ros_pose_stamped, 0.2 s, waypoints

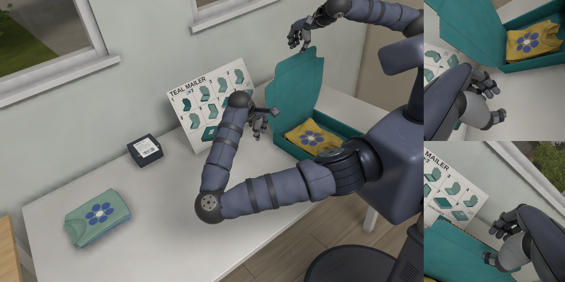R 562 -15 405, 20 3 -98, 96 17 21, 29, tips 15 25 124, 21 69 125, 4 70 125, -12 70 122, -27 72 109. L 419 244 212, 0 0 -100, -61 79 0, 26, tips 15 -26 125, 21 -68 125, 4 -68 125, -13 -67 122, -27 -69 109. Base. Camera -322 664 902, 74 -24 -63, -41 -90 -14
right_pose: {position: {x: 0.5621, y: -0.0155, z: 0.4053}, orientation: {x: 0.638, y: 0.763, z: 0.078, w: 0.069}}
right_gripper: {position: 0.0295}
right_thumb: {thumb_x: 0.0153, thumb_y: 0.0249, thumb_z: 0.1244}
right_index: {index_x: 0.0210, index_y: 0.0691, index_z: 0.1254}
right_middle: {middle_x: 0.0041, middle_y: 0.0696, middle_z: 0.1249}
right_ring: {ring_x: -0.0124, ring_y: 0.0702, ring_z: 0.1216}
right_little: {little_x: -0.0274, little_y: 0.0717, little_z: 0.1094}
left_pose: {position: {x: 0.4187, y: 0.2443, z: 0.2118}, orientation: {x: -0.323, y: 0.946, z: 0.001, w: 0.002}}
left_gripper: {position: 0.0264}
left_thumb: {thumb_x: 0.0153, thumb_y: -0.0262, thumb_z: 0.1247}
left_index: {index_x: 0.0208, index_y: -0.0675, index_z: 0.1253}
left_middle: {middle_x: 0.0041, middle_y: -0.0677, middle_z: 0.1251}
left_ring: {ring_x: -0.0128, ring_y: -0.0674, ring_z: 0.1219}
left_little: {little_x: -0.0274, little_y: -0.0694, little_z: 0.1094}
base: {forward: 0.0000, left: 0.0000, turn_left: 0.000}

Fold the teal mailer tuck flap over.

right_pose: {position: {x: 0.5681, y: -0.0148, z: 0.3844}, orientation: {x: 0.640, y: 0.763, z: 0.064, w: 0.059}}
right_gripper: {position: 0.0298}
right_thumb: {thumb_x: 0.0154, thumb_y: 0.0246, thumb_z: 0.1245}
right_index: {index_x: 0.0209, index_y: 0.0693, index_z: 0.1259}
right_ring: {ring_x: -0.0124, ring_y: 0.0705, ring_z: 0.1216}
right_little: {little_x: -0.0273, little_y: 0.0715, little_z: 0.1094}
left_pose: {position: {x: 0.4187, y: 0.2443, z: 0.2121}, orientation: {x: -0.327, y: 0.945, z: 0.002, w: 0.002}}
left_gripper: {position: 0.0260}
left_thumb: {thumb_x: 0.0153, thumb_y: -0.0264, thumb_z: 0.1247}
left_index: {index_x: 0.0207, index_y: -0.0681, index_z: 0.1255}
left_middle: {middle_x: 0.0041, middle_y: -0.0675, middle_z: 0.1250}
left_little: {little_x: -0.0273, little_y: -0.0695, little_z: 0.1093}
